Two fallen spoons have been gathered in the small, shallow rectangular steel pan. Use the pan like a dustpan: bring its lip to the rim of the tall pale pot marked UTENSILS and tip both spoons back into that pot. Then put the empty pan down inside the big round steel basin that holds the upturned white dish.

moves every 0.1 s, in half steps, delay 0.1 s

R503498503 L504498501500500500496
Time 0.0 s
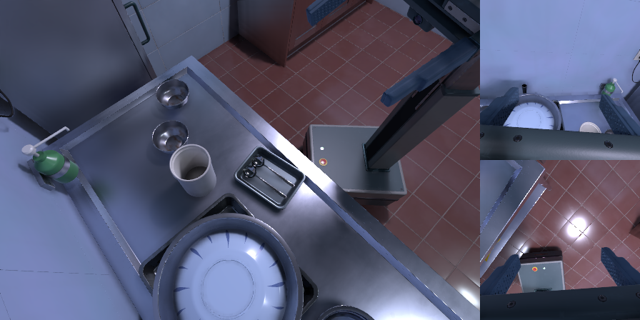C565 R480642488500600500507500600110e564621483 L528550301419539457451493587110e626549256

L500504500504498501500e494518500
L492514500511498505488e480540499
R502498501 L478532498521494507500e483548502
L466552497530492510480e485540500
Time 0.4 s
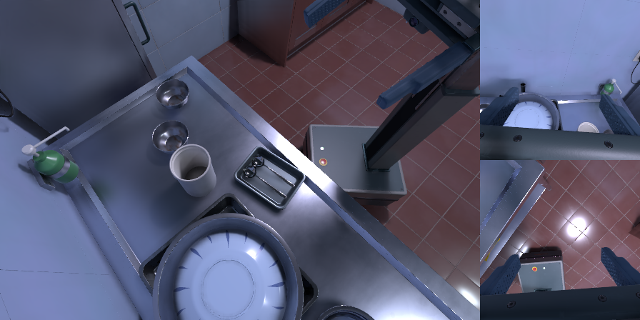C565 R481642488500600500507500600110e564621483 L526552301418540458450488586098e625554256

L459566498538488512500
L459578500544486514491
L458588502546484514500
L460592502546482512492
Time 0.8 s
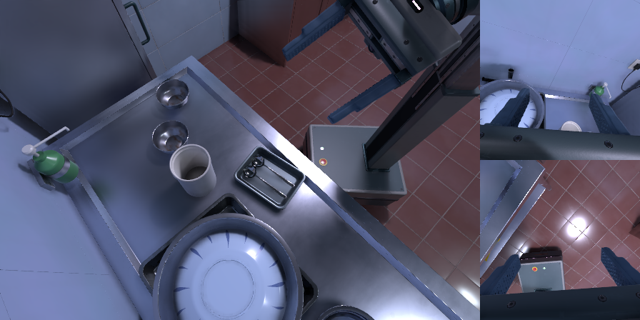C565 R480642488500600500507500600110e564621482 L518564301418544462446465577081e620568257

L464600503547482510500
L469602506547480510491
L473606509546478508500
L478610515546476508492
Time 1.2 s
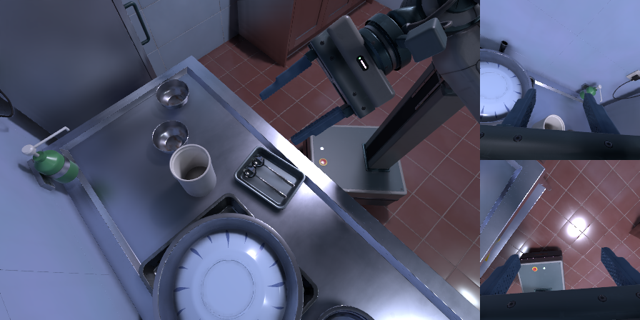C565 R480642488500600500507500600110e564621482 L512581301420549466441444558064e616589263

L481616518546474506500
L484620521545474503491
L490622524543472503500
L494626530543472501491
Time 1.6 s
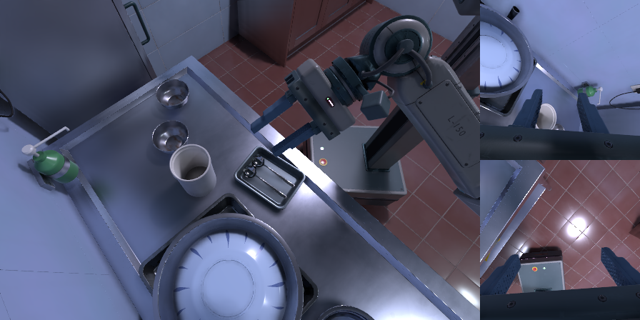C565 R480642488500600500507500600110e564621482 L509600304423555467436431533047e615612274

L501628535541470500500
L506630541542470498491
L512632549540468496500
L517634554540468496493
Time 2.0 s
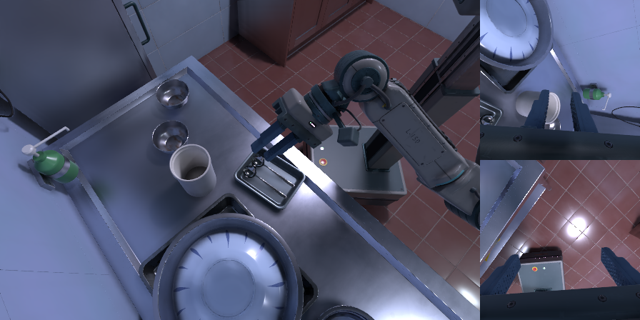C565 R480642488500600500507500600110e564621482 L509622310429563469432427505029e618631290

L522632559539466494500
L527632563537466493500
L533628571537466491500
L538626576536466491500
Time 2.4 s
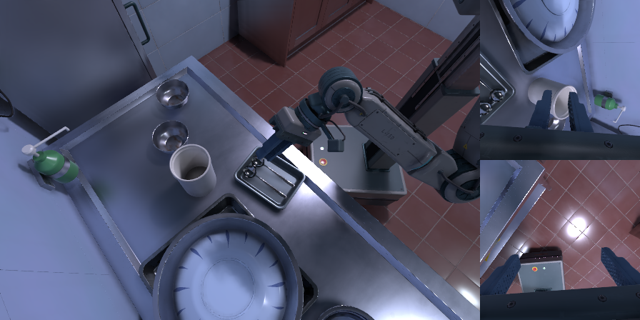C565 R480642488500600500507500600110e564621482 L512644319437572471431431476022e623646310

L543620581534468490500
L548618585532468488500
L551612590530468487500
L554608595529466485500
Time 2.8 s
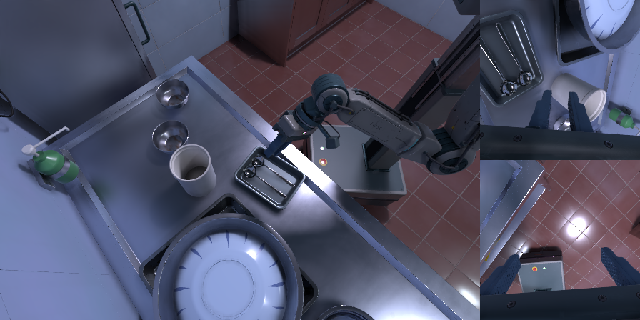C565 R480642488500600500507500600110e564621482 L519664332447581475434442452022e630655331

L557600600529468485500
L561592601527468484500
L556578593522472487500
L549564581518476488500
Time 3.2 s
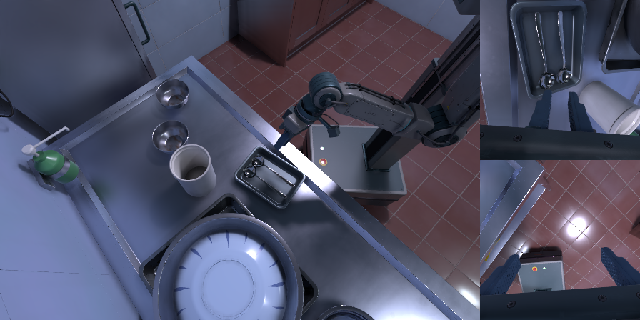C565 R480642488500600500507500600110e564621482 L528679348459589479440456433022e637658353

L536542559513484491500
L522522535
L511508513
hold
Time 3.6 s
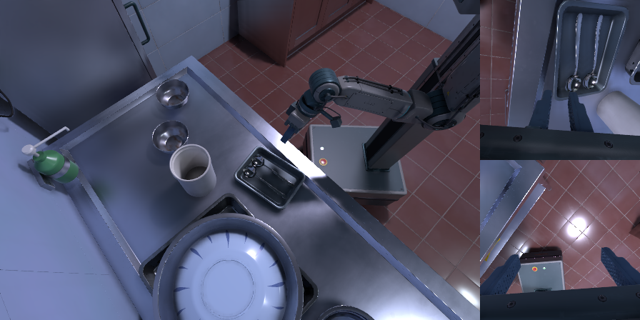C565 R480642488500600500507500600110e564621482 L533685356464591481443462427022e640658362

hold
hold
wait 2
L502496501
hold
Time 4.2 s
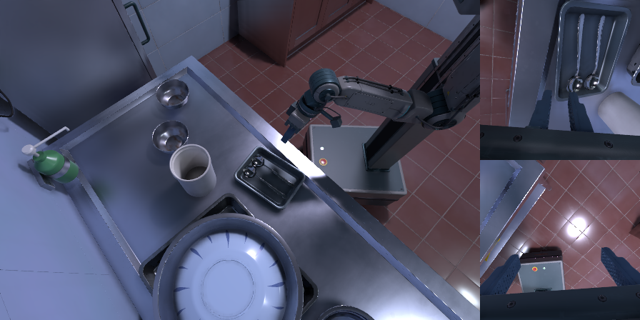C565 R480642488500600500507500600110e564621482 L533685356464591481443462427022e640658362

L502496499
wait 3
L502514492499500502500
L503536482497498503500
L504566468492498506500
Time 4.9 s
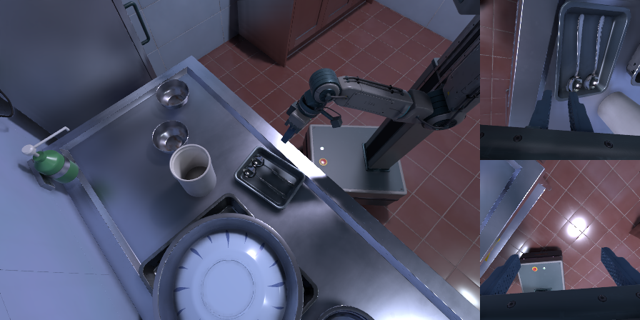C565 R480642488500600500507500600110e564621482 L533686355463591481443462427022e641658360

L503588457490498508500
L496600453490498508500
L486600457492500506500
L479582468
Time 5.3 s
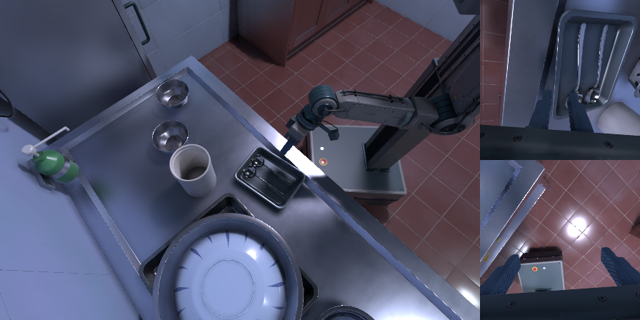C565 R481642488500600500507500600110e564621482 L532700349460589476446456428022e644658355

L481562478497500503478
L488538491
L498520499
hold
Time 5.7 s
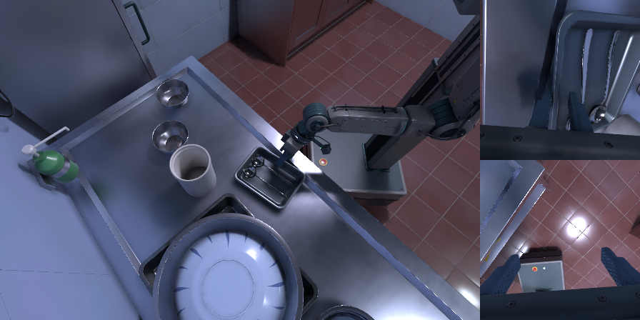C565 R480643488500600500507500600110e564621482 L529710345459588474446454429022e643658353

R504496501
hold
hold
hold
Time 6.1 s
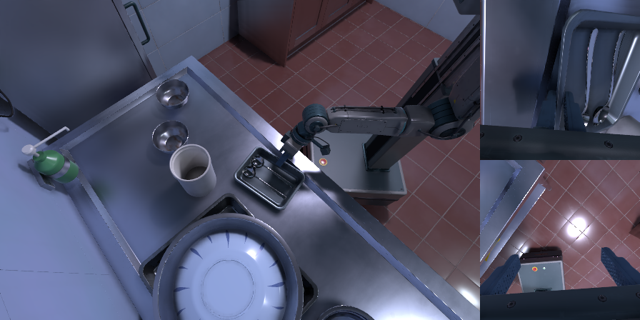C565 R480642488500600500507500600110e564621482 L529711345459587474447454429010e643658354

hold
hold
L502496501495500503500
L500494500489500510500
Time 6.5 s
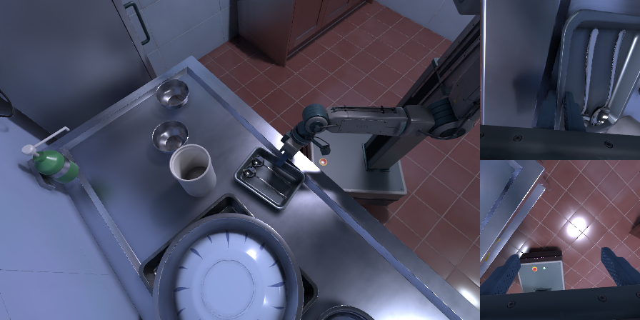C565 R480642488500600500507500600110e564621482 L529711345459587474447454429010e643658354

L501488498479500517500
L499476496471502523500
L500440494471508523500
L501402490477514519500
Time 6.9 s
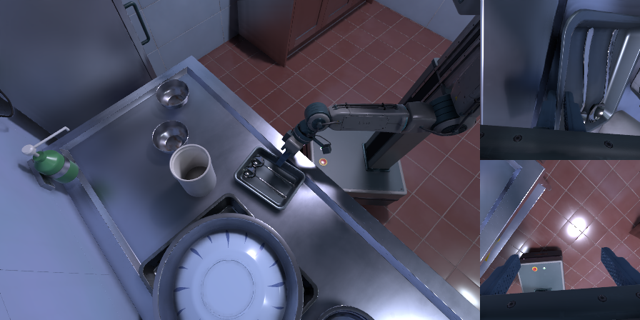C565 R480642488500600500507500600110e564621482 L529709345451580465451442435010e647658359

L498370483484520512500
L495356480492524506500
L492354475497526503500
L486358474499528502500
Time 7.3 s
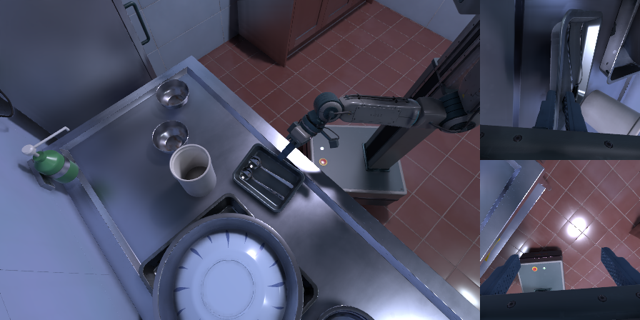C565 R481642488500600500507500600110e564621482 L529689343442573465449433446012e651657355

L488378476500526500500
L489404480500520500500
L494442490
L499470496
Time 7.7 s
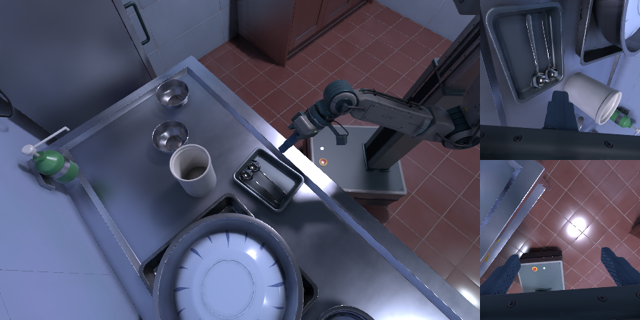C565 R480642488500600500507500600110e564621482 L526671339438573473442433453000e647656342

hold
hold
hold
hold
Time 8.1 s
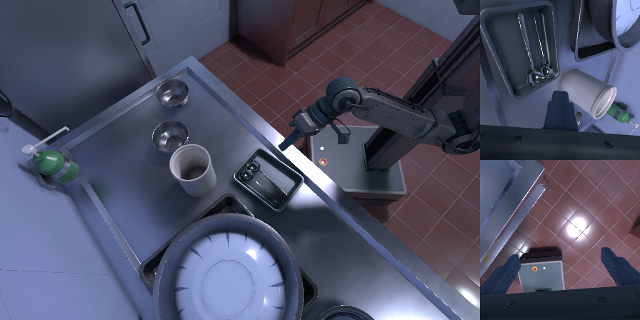C565 R480642488500600500507500600110e564621482 L526669339437573473441433454000e646656341

L503514503501496496522
L506532508502492492500
L511560515504484485500
L513582520506478479500
